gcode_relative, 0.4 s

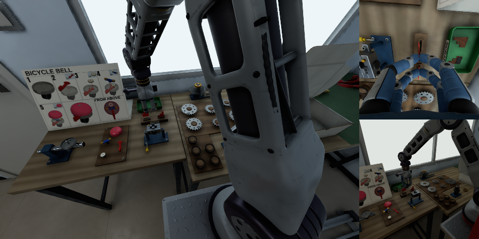R 792 235 87, 0 0 -100, 100 9 0, 0, tips 19 -6 145, 18 6 146, -18 6 145, -18 -4 145. Base. Camera 312 174 504, 67 -13 -73, -20 -98 0

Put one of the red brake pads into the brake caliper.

G91 G1 X-10.8 Y2.2 Z33.2 A0.0 B-0.2 C32.6 S0.0
